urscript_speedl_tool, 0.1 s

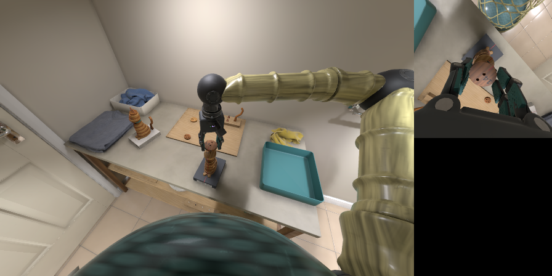R 15 423 373, 0 100 0, -99 0 -12, 53. Base. Head 4 46. Camera 656, 0 73 69, 100 0 0

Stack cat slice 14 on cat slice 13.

speedl(in_tool([-0.001, -0.001, 0.010, 0.00, 0.00, 0.00]), a=5)
rq_move(156)
set_base([0.000, 0.000, 0.00])
set_head([0.00, 0.00])
